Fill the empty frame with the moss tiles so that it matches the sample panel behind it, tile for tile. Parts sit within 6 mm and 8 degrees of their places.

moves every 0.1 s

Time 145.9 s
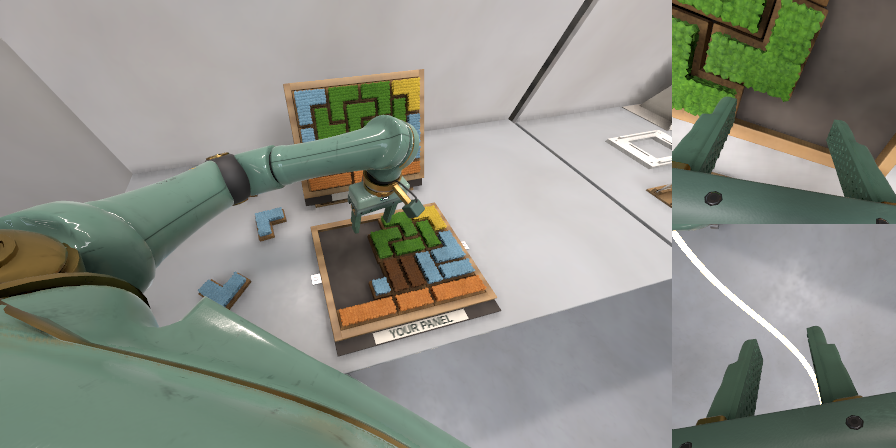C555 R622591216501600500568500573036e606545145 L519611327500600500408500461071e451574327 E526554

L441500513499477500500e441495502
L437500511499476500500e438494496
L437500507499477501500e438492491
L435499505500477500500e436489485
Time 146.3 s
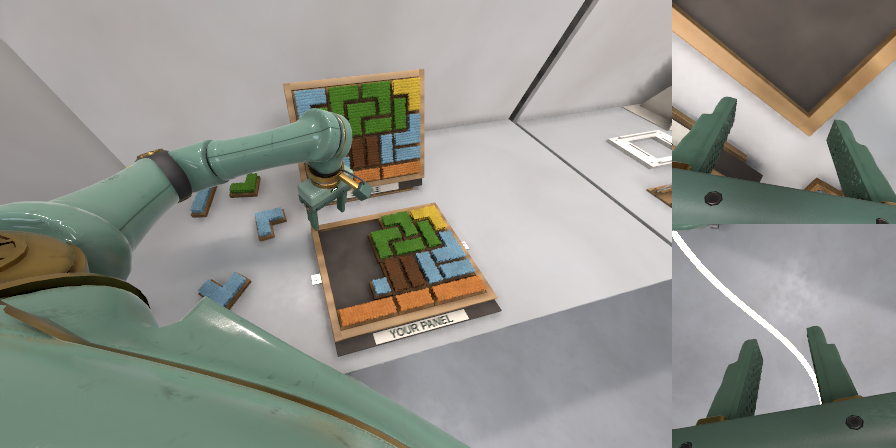C555 R622591216501600500568500573036e606545145 L493611331501600499427500432071e425571325 E526554

L436500505500478498500e435488477
L438500509500479497500
L439500517499479500500
L442500525499480504500
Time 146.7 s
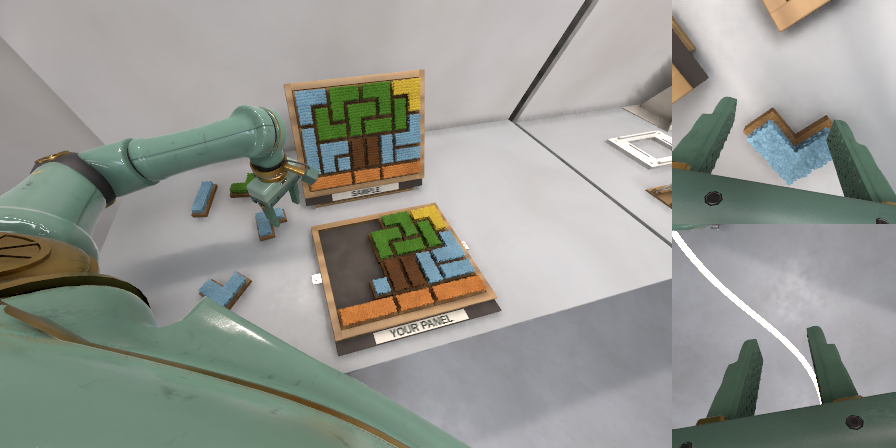C555 R623591216501600500568500573036e606545146 L468611338503600500452501413071e400564316 E526554

L448500536499480504500
L455500544499479502500
L461501550500478500500
L465503551500478500500
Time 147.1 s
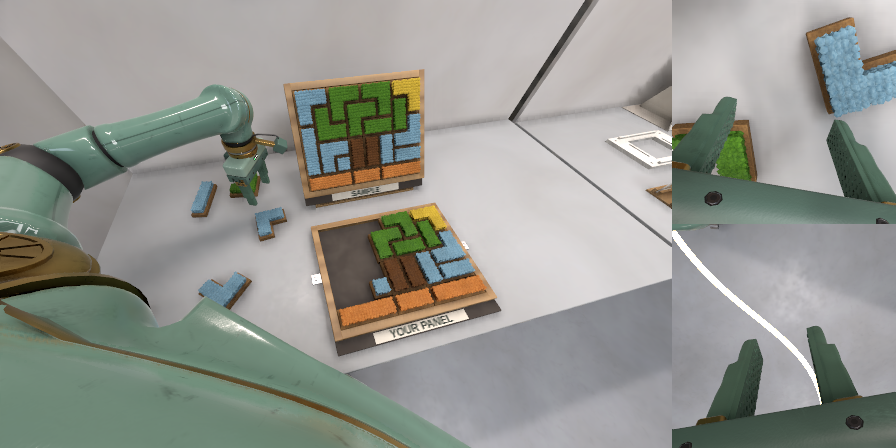C555 R622591216501600500568500573036e606545145 L451612354501600499477499403071e392558312 E526554

L468506548501480500500
L473507540501482501500
L481507528501487501500
L489505517501492500500
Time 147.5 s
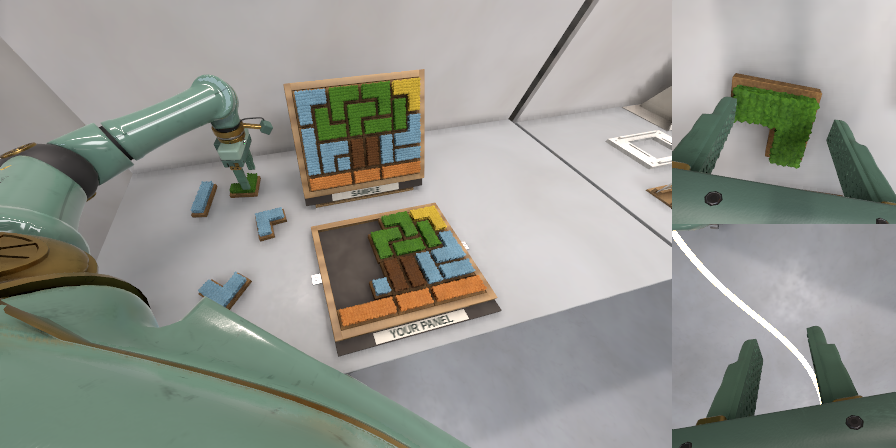C555 R622591216501600500568500573036e606545145 L439615372501600499504499400071e395560314 E526554

L496502508
hold
L500500500
hold
